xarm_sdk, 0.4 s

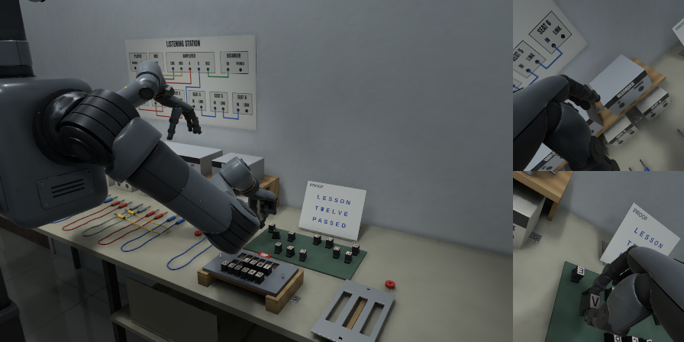R 634 -120 87, 3 0 -100, 98 -22 3, 7, tips 16 29 124, 25 61 125, 6 44 68, -13 41 61. L 584 169 345, 0 0 -100, -100 0 0, 96, tips 17 13 122, 29 -106 123, 6 -107 125, -18 -107 121. Base. Camera -225 -776 607, 75 59 -31, 61 -79 -1
right.set_servo_cartesian([634.0, -120.0, 87.0, 178.5, -0.4, 77.5])
right.set_gripper_position(58)
right.move_thumb(16.4, 29.1, 123.6)
right.move_index(24.7, 60.5, 125.0)
right.move_middle(5.6, 43.8, 67.8)
right.move_ring(-13.3, 41.2, 60.8)
left.set_servo_cartesian([583.7, 168.7, 344.8, 179.9, -0.1, -89.9])
left.set_gripper_position(850)
left.move_thumb(16.9, 12.7, 122.0)
left.move_index(29.1, -106.0, 123.5)
left.move_middle(5.6, -106.9, 124.6)
left.move_ring(-18.0, -107.0, 121.0)
base.move(0.0, 0.0, 0.0)

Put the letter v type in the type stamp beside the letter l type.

right.set_servo_cartesian([541.7, -146.1, 108.5, 176.6, 1.5, 71.8])
right.set_gripper_position(0)
right.move_thumb(17.6, 35.1, 122.3)
right.move_index(24.8, 54.4, 123.1)
right.move_middle(5.6, 43.7, 67.1)
right.move_ring(-13.2, 40.8, 61.0)
left.set_servo_cartesian([583.0, 168.3, 345.3, 180.0, 0.0, -89.9])
